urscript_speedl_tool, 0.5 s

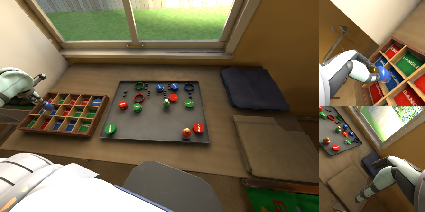R 414 206 10, 0 100 -1, -7 1 100, 81, tips 13 -10 103, 18 89 104, 3 90 105. L -655 431 332, -1 100 0, 99 1 -11, 6, tips 13 -27 104, 13 -54 105, 6 -38 53. Camera 548, -5 83 55, 100 6 0

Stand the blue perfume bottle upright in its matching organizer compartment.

speedl(in_tool([0.000, 0.000, 0.000, 0.00, 0.00, 0.00]), a=5) # right
rq_move(0) # right
set_thumb([0.000, 0.000, 0.000]) # right
set_index([0.000, 0.000, 0.000]) # right
set_middle([0.000, 0.000, 0.000]) # right
speedl(in_tool([-0.001, 0.001, 0.053, 0.00, 0.00, 0.00]), a=5) # left
rq_move(255) # left
set_thumb([0.000, 0.000, 0.000]) # left
set_index([0.000, 0.000, 0.000]) # left
set_middle([0.000, 0.000, 0.000]) # left
